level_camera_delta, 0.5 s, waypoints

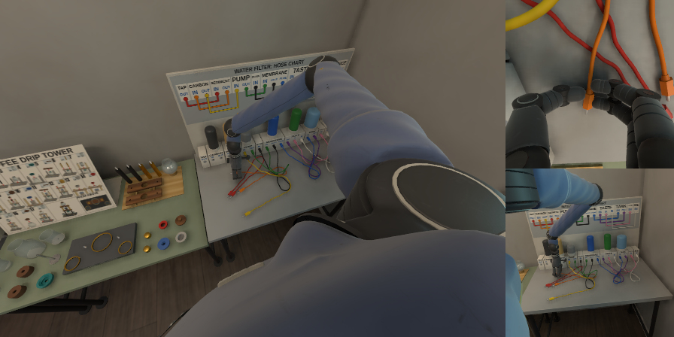R -102 896 658, -2 100 1, 15 1 -99, 7, tips 0 -18 158, 15 10 159, -15 14 159. Base. Head -34 52. Camera 905, 0 79 62, 100 0 0

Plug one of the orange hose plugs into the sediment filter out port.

R508433500509559499493t500514493i500488494m500488495 B500500500 E502500
